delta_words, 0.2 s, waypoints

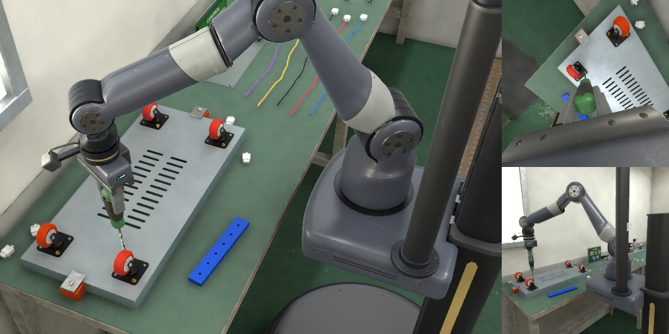R -255 868 789, 0 100 1, -67 0 74, 31. Base. Camera 1049, 0 70 71, 100 0 0

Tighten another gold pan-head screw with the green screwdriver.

R right 2 up 2 ccw 44 close 10 B500500500
